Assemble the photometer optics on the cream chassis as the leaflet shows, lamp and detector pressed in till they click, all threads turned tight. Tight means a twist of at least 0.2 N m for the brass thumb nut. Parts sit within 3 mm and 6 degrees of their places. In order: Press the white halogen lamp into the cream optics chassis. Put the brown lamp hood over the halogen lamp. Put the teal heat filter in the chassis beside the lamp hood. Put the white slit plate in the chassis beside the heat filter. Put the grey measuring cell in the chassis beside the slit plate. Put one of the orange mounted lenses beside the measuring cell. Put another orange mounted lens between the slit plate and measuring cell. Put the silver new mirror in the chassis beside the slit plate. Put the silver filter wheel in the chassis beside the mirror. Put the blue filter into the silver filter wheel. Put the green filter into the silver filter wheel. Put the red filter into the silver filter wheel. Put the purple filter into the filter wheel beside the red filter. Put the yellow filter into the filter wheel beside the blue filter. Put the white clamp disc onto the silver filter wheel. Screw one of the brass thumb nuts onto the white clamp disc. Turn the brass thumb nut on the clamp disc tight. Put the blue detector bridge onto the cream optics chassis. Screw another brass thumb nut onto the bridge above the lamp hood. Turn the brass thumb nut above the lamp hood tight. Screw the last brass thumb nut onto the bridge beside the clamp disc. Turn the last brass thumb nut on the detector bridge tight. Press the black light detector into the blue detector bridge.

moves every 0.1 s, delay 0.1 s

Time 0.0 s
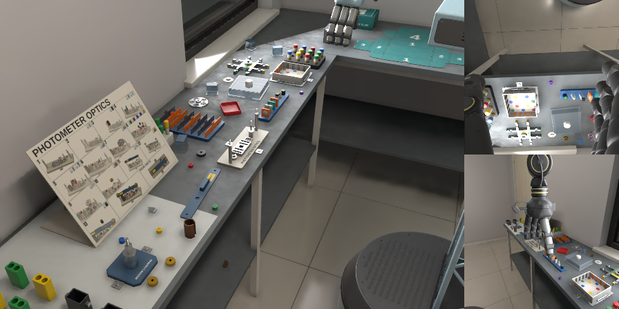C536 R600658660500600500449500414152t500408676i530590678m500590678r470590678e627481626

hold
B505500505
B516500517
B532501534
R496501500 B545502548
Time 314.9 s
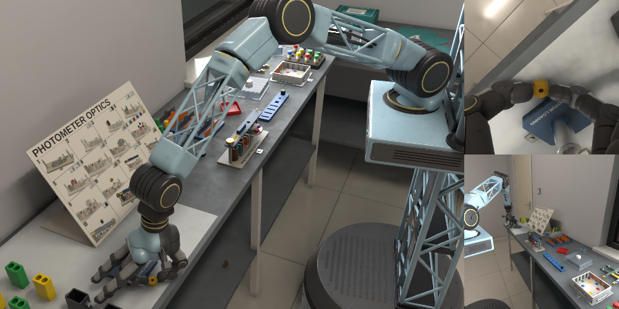C536 R446723427487599494408486464018t500477658i530625657m500519661r470624657e523590500

Rt500504499i500495505m500495498r500492506
Ri500492506r500493505
Rt500504499i500492506m500494498r500492506
Rt500504498i500492506m500493497r500493505
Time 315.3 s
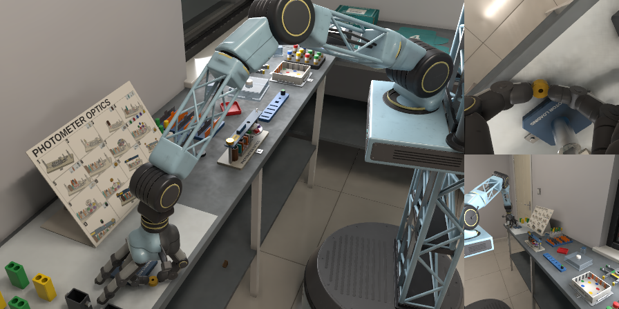C536 R446723427487599494408486464018t500477658i530620661m500518660r470617663e523590500

R500499500t500505498i500492505m500492497r500493505
R500495500i500492505m500491496r500492505
R500489500t500506497i500492505r500492505
R500482500t500507497i500492505m500489495r500492504
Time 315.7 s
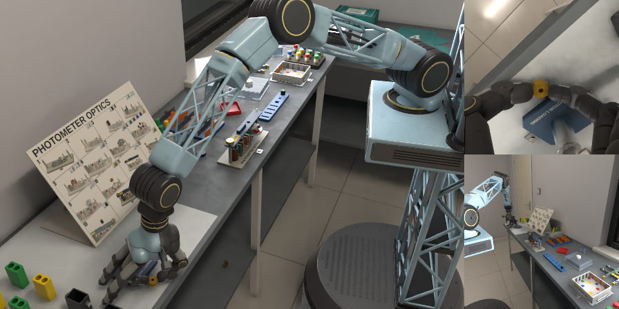C536 R446722427487599494408486464017t500477658i530608669m500518660r470608670e523590500

R501476500i500492504r500493503
R500467500i500494503r500494503
R500461501i500495502r500495502
R501461504
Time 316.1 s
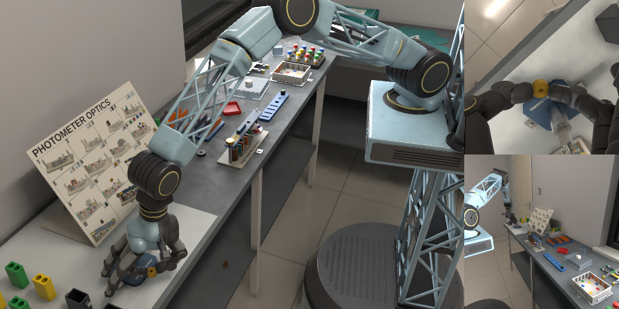C536 R447713427487599494408486464017t500478658i530599674m500518661r470598674e525584502

R503465508i500497501
R506469515
R509474523500501499500
R514479534500502499500e512471526
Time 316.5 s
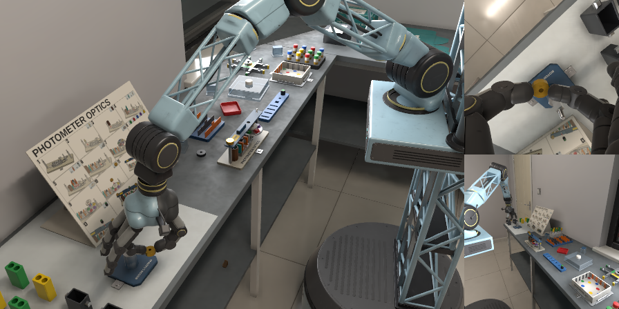C536 R448698431487599494408485464017t500478658i530595676m500518661r470595676e530574507

R518484545501504499500e515468530
R522489554501507499500e518466532
R524494558500509499500
R524498561500509498500
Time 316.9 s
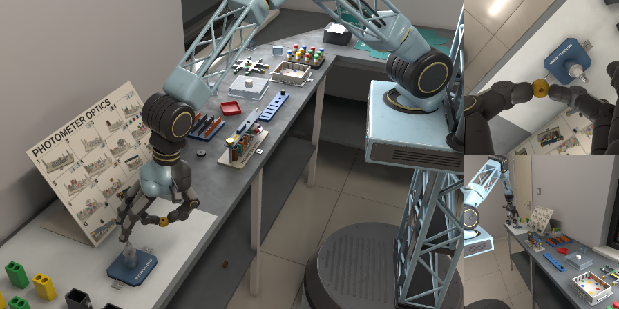C536 R455691448487599495406486469017t500478658i530595676m500518661r470595676e536561518

R524499562501509498500
R525499561501510498500
R525499560501510498500
R525500561501509498500
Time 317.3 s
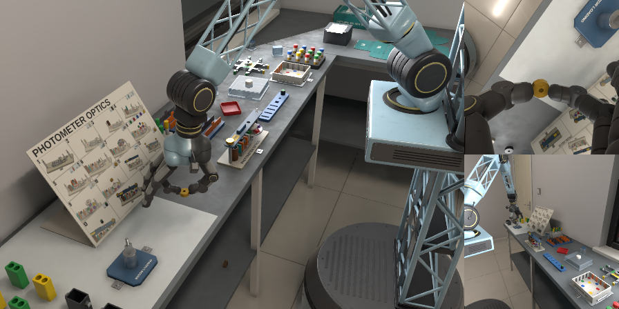C536 R465690474488599497402487483017t500478658i530595676m500518661r470595676e546548530

R524500561500509498500
R525500561500509498500
R525499561501510498500
R524500561501510498500
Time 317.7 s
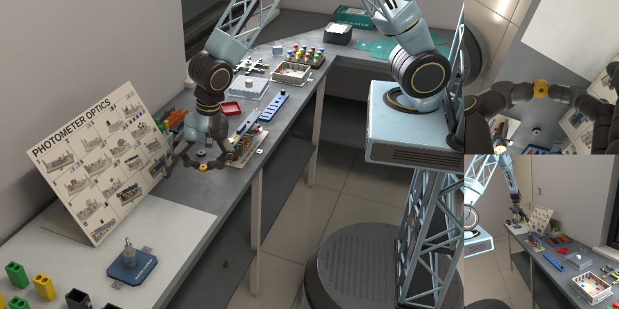C536 R476690499489599498401489496017t500478658i530595676m500518661r470595676e555540541

R524500560500509498500e520487525
R525500561500509498500e520489526
R525499561501510499500e521489523
R524499560501510499500e521490521
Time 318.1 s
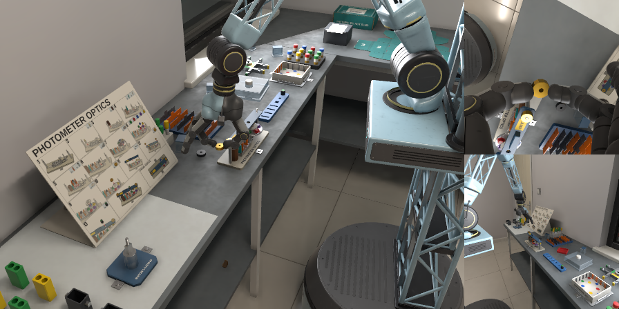C536 R487690525491600500401491510017t500478658i530595676m500518661r470595676e564534551

R525500560500509498500e519492520
R525500561500509498500
R524500561500510498500
R524499561500510499500
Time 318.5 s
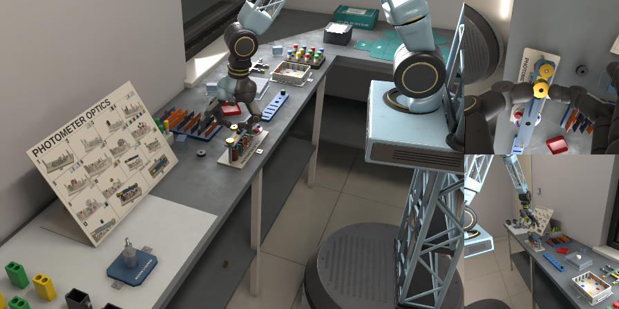C536 R497690551492600501403493524017t500478658i530595676m500518661r470595676e573530560

R525500560500509499500
R524500557501508499500
R522501553501508498500
R518503546500506499500
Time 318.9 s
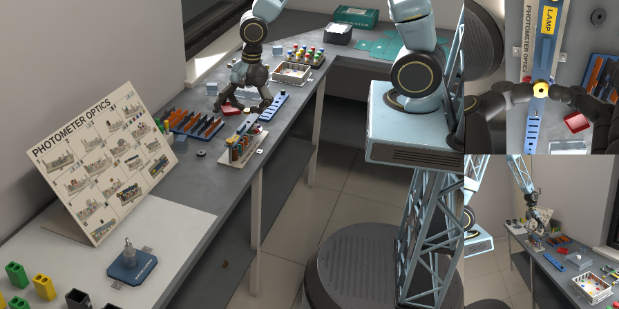C536 R507690576494600501407494537017t500478658i530595676m500518661r470595676e580528568

R515506538500504499500
R511510527
R507512518
R504513510
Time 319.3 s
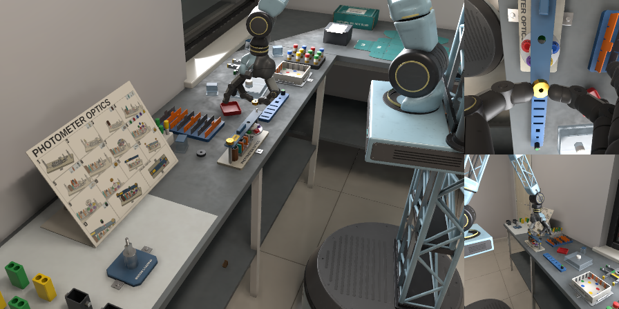C536 R514693592495600501410495542017t500478658i530595676m500518661r470595676e582529574

R502511505
R500507501
hold
hold
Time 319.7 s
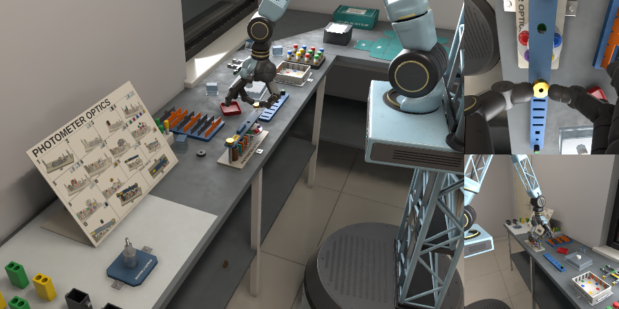C536 R515697595495600501410495542017t500478658i530595676m500518661r470595676e579531577

hold
R501500500501501502500
R501500500502501505500
R501499499502500506500
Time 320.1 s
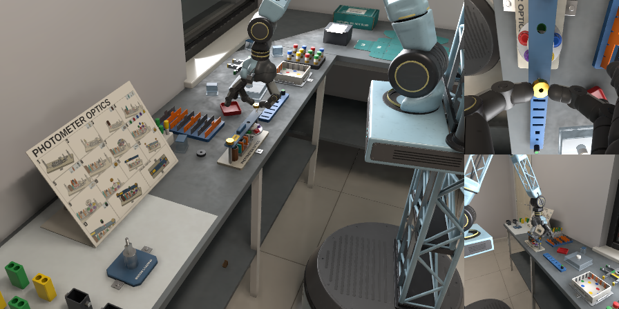C536 R515697595494600502410494543017t500478658i530595676m500518661r470595676e579531576

R500499499502500506500
R501500499502500505500
R500500499502500505500
hold
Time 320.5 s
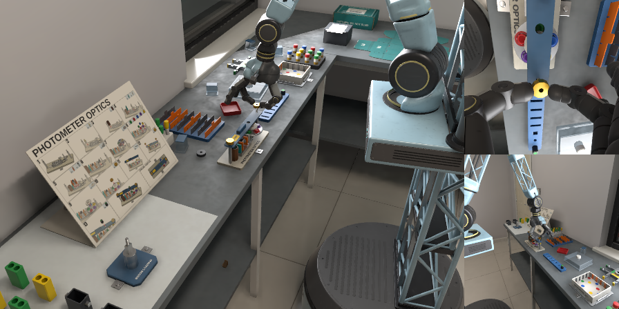C536 R515697595486599505411485543017t500478658i530595676m500518661r470595676e581529574

R500500500501500501500
hold
hold
hold
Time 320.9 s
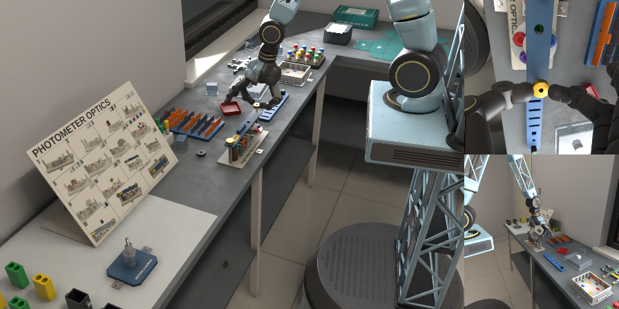C536 R515697595483598507411482542017t500478658i530595676m500518661r470595676e582529573

hold
hold
R500501500
Rt500506497m500488493
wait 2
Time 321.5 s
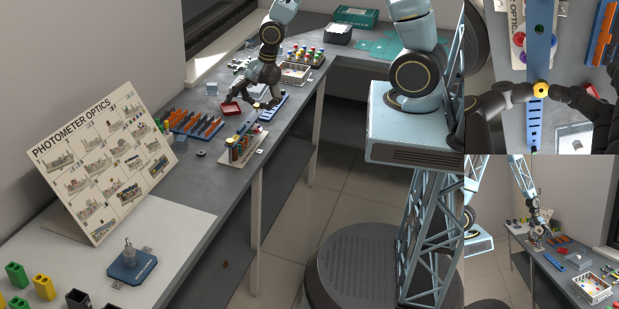C536 R515698595484598507411482542017t500478658i530595676m500518661r470595676e581529573

hold
hold
R500501500500499500500
R500503500
R500504500
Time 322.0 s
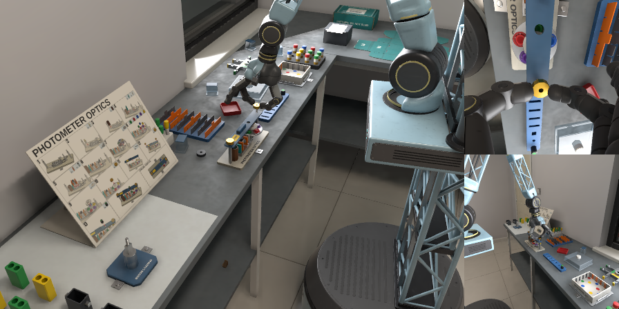C536 R515698595484598506411482542017t500478658i530595676m500518661r470595676e581529573

R500505500
R501505500
R500505500
R500505500
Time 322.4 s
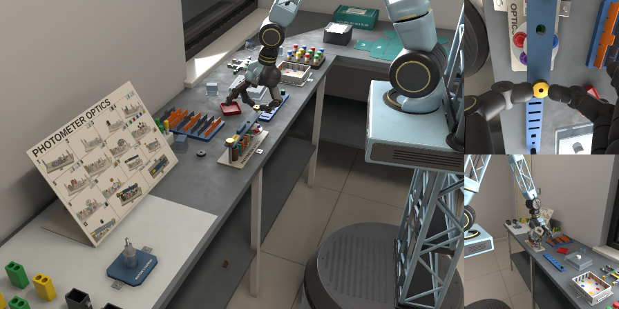C536 R515700595484598506411482542017t500478658i530595676m500518661r470595676e579530574

hold
R500500500
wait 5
Rt500504499m500490495
Rt500502499m500496498
Rt500499500m500501500
hold
Rt500498500
Rm500502500
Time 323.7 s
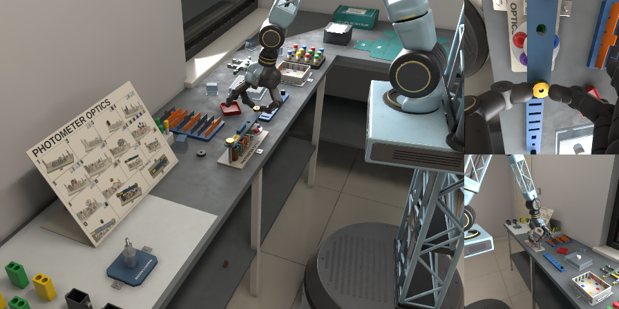C536 R515701595484598506411482542018t500477658i530595676m500519661r470595676e579530574

Rt500497500i500502499m500504500r500502499
Rt500494500i500510495m500507500r500510495
Ri500516491m500507500r500519489
Ri500517490r500518490
Ri500515490r500514491
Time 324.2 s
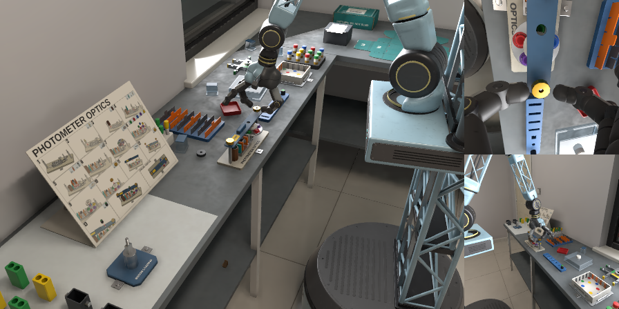C536 R515701595484598506411482542031t500472658i530606670m500526661r470608669e579530574

Ri500511492r500511492
Ri500509493r500509493
R500502499498500496500i500507495r500507494
R500504499496500492500
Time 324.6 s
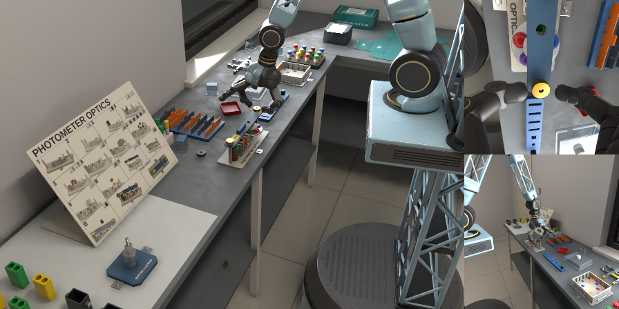C536 R515701595484599506411483542034t500470658i530621660m500527661r470622659e579530574

R499505501495500489500t500501500i500502498
R499505500496500489500r500501499
R496504493497500493500i500501499
R494502485
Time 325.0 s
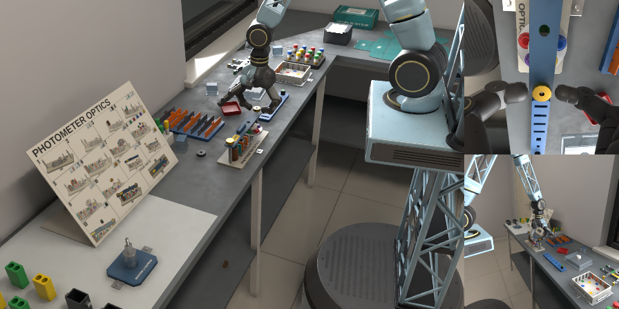C536 R515703594498600500409499542033t500471658i530624658m500527661r470624657e574534579

R500500485
R508499491
R510500503500500500500
R509500515
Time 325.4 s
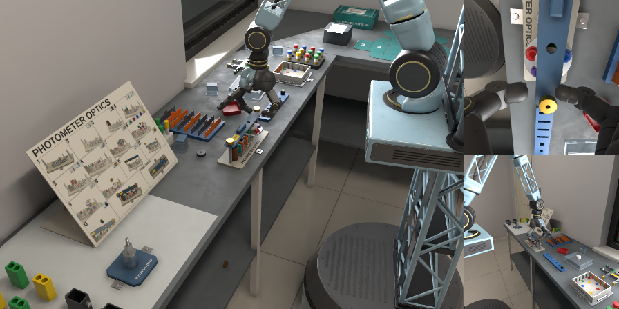C536 R516703589499600500409499542033t500471658i530625657m500527661r470624657e573534577

R513501520
R517500520m500498499
R500500518m500495498
R475500515m500493497
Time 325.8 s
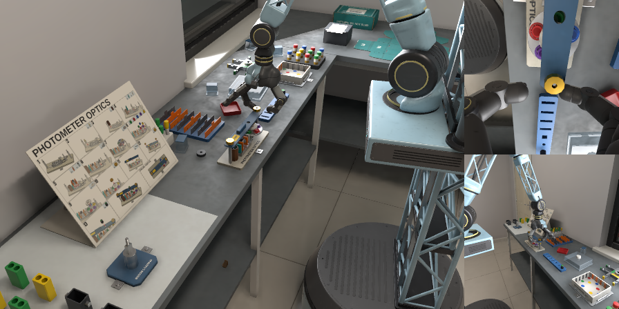C536 R521703597499600499409500542037t500471658i530625657m500531661r470624657e576533580

R473501502
R488500487m500499500
R489499478
R483500477t500504499m500501501
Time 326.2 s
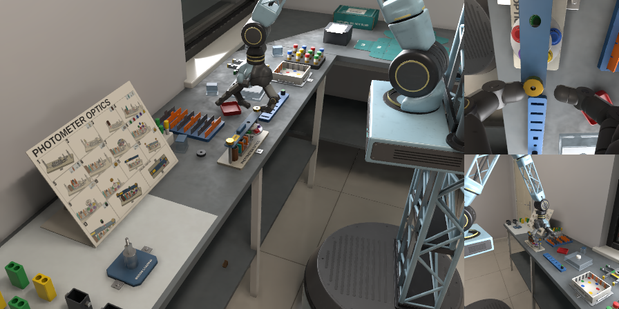C536 R513703596499600499409500542035t500468659i530625657m500526659r470624657e572535582

R500501481t500505499
R526500485
R528499498t500501500
R513499514
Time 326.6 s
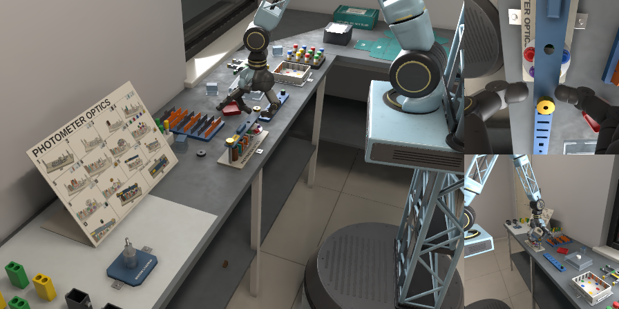C536 R517703589499600500409500542032t500471658i530625657m500527660r470624657e572534577

R509501522
R516501523
R500500519m500494498
R475500516m500492498
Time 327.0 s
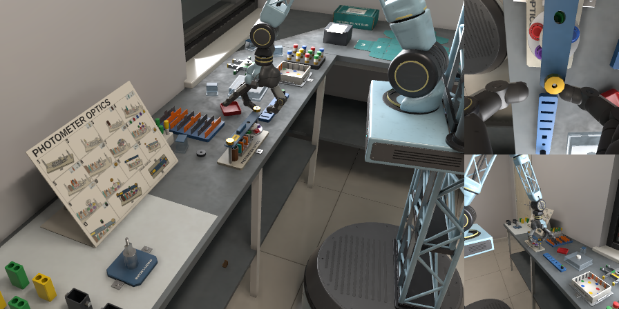C536 R521703597499600499409500542037t500471658i530625657m500531661r470624657e575533580

R473501502m500496499
R488500486m500499500
R489499477m500501500
R483501478
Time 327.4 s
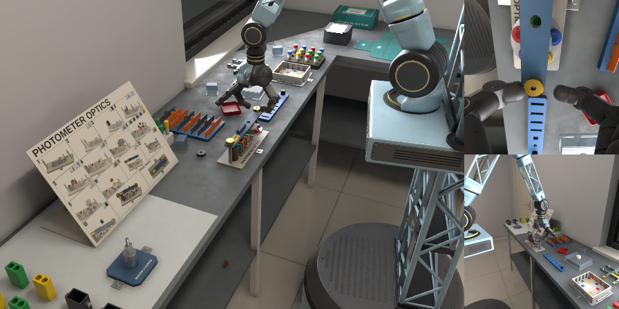C536 R513703596499600499409500542034t500468659i530625657m500526660r470624657e572535581

R500501482t500505498
R526500485
R528499498t500502499
R513499514t500499500
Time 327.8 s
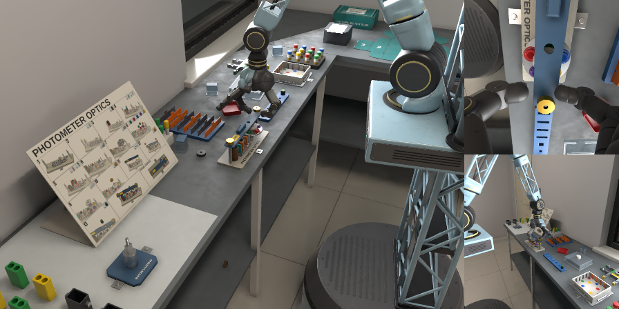C536 R517703589499600500409500542032t500472658i530625657m500527660r470624657e572534576

R509501522t500499500
R516500522
R500500519m500494499e501504514
R475500516m500492498
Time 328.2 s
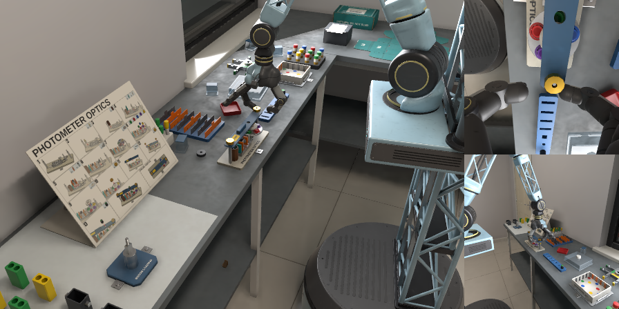C536 R521703597499600499409500542037t500471658i530625657m500531661r470624657e575533579

R473501503m500496499
R488500486m500500499
R489499476m500501500
R483501477t500504499
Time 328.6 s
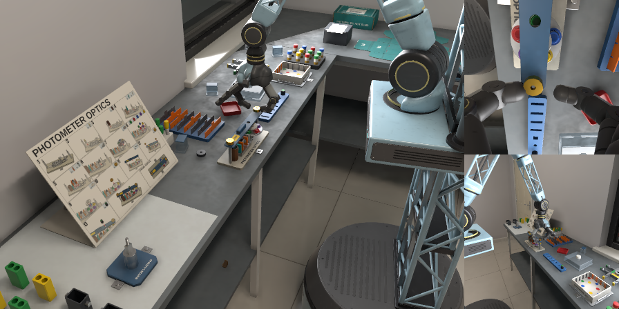C536 R514703598500600499409500542035t500467658i530625657m500526660r470624657e572535582

R501501481t500505499
R527500485t500505499
R528499498t500501500
R512499515
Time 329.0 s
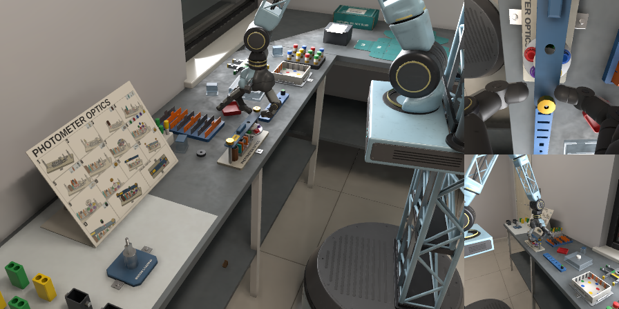C536 R517703589499600500409500542031t500472658i530625657m500526660r470624657e572534577

R508501523
R516500523
R500500519m500495499
R475500515m500493498
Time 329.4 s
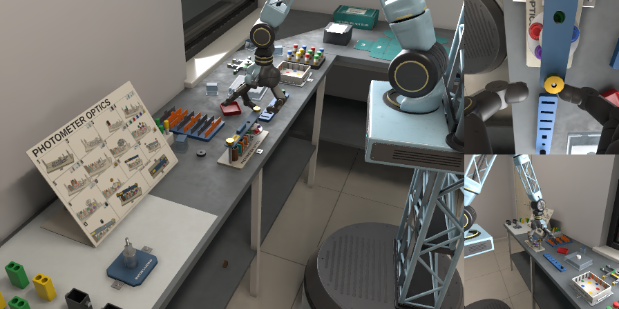C536 R521703597499600499409500542036t500471658i530625657m500531661r470624657e576533580

R473501502m500497499
R488500486m500499500
R489499477m500501500
R483501478t500504499
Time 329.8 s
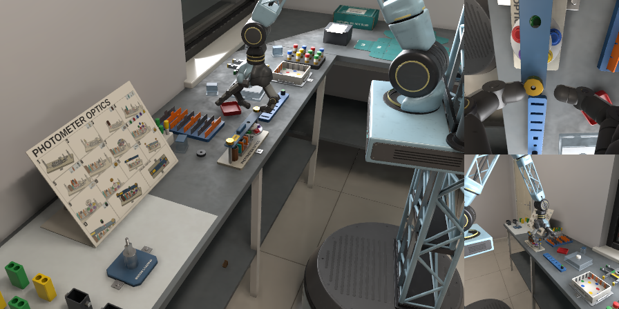C536 R513703596499600499409500542035t500468659i530625657m500526660r470624657e572535581

R501501482t500505498
R526500485
R528499498t500501499
R512499514
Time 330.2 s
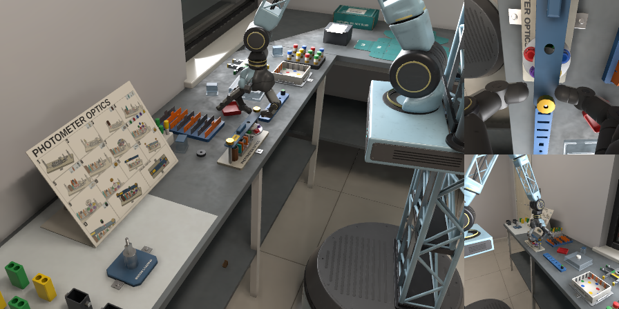C536 R517703589499600500409500542032t500472657i530625657m500527660r470624657e572534577

R509501522t500499501
R516501522
R500500519m500494499
R475500516m500492498
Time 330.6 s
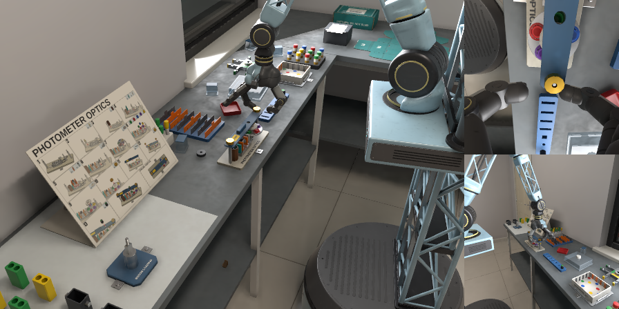C536 R521703597499600499409500542037t500471658i530625657m500532661r470624657e575533580

R473501502m500496499
R488500486m500499500e494502496
R489499477t500503499m500501500
R482500479
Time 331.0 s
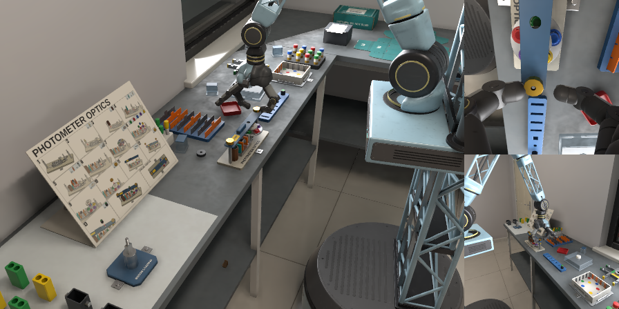C536 R513703596499600499409500542035t500467659i530625657m500526660r470624657e572535581

R492500485t500505498
R510500490t500505498
R515500494t500502499
Rt500500501
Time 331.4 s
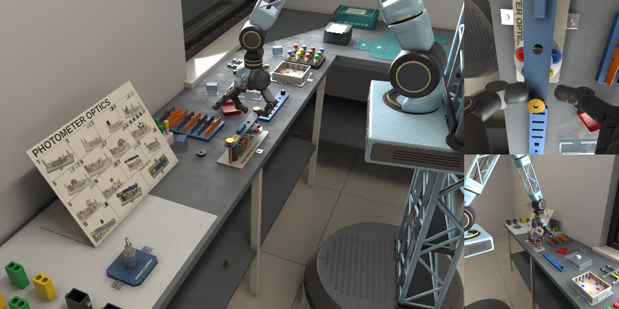C536 R513703590500600500409500542032t500472657i530625657m500527660r470624657e571535578

R501500500
Rt500499500
hold
hold
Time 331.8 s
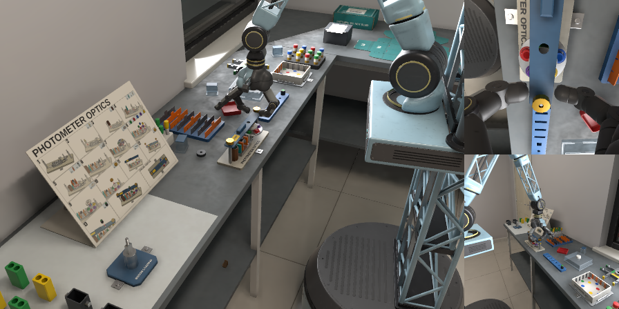C536 R513703590499600499409500542032t500471658i530625657m500527660r470624657e572534578

R506500499
R512500499
R512500507
R509500516
R513500520
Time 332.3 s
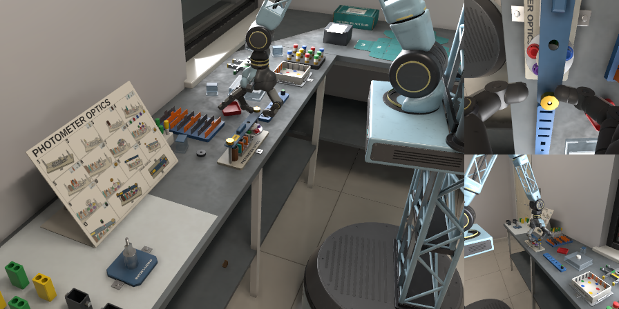C536 R517703591499600500409499542033t500471658i530625657m500527660r470624657e573534578

R517500520
R497500518m500495499
R473501514m500494499
R474501500m500498500
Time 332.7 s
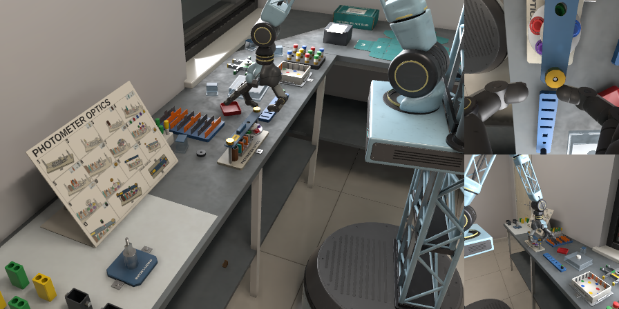C536 R520703599499600499409499542034t500471657i530625657m500528660r470624657e576534582

R489500485m500501500
R489499477m500501500
R484501478t500504499
R503501481t500505499
